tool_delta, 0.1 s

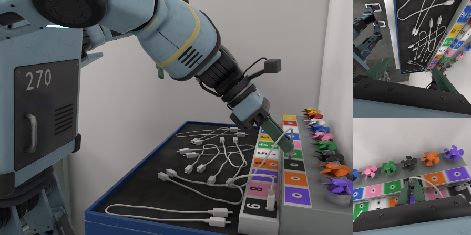R 213 206 624, 67 72 -20, -29 0 -96, 11. L 8 94 964, 7 86 -51, 89 -29 -36, 110. Base. Camera 310, 0 24 97, 100 0 0

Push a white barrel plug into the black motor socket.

R501500502500500500489 L500500500500500500500 B500500500
